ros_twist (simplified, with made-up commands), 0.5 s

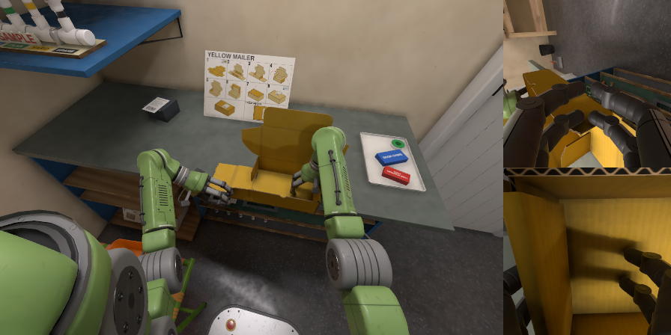R 568 -79 817, 1 2 -100, -3 100 2, 78, tips 18 -46 146, 18 48 147, -18 45 147, -18 -46 147. L 452 193 849, 7 -82 -57, 7 57 -82, 4, tips 19 10 147, 18 -10 147, -18 -10 147, -18 10 146. Base. Head 14 50. Camera 105 19 1460, 62 15 -77, 24 -97 0

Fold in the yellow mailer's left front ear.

right_twist: {linear: {x: 0.000, y: 0.001, z: 0.000}, angular: {x: 0.00, y: 0.00, z: 0.00}}
right_gripper: {position: 0.062}
right_thumb: {thumb_x: 0.000, thumb_y: 0.000, thumb_z: 0.000}
right_index: {index_x: 0.000, index_y: -0.006, index_z: 0.000}
right_middle: {middle_x: 0.000, middle_y: 0.000, middle_z: 0.000}
right_ring: {ring_x: 0.000, ring_y: 0.000, ring_z: 0.000}
left_twist: {linear: {x: 0.132, y: -0.075, z: -0.004}, angular: {x: 0.01, y: 0.15, z: 0.01}}
left_gripper: {position: 0.004}
left_thumb: {thumb_x: 0.000, thumb_y: 0.000, thumb_z: 0.000}
left_index: {index_x: 0.000, index_y: 0.000, index_z: 0.000}
left_middle: {middle_x: 0.000, middle_y: 0.000, middle_z: 0.000}
left_ring: {ring_x: 0.000, ring_y: 0.000, ring_z: 0.000}
cmd_vel: {linear: {x: 0.000, y: 0.000}, angular: {z: 0.000}}
head: {pan: 0.00, tilt: 0.00}
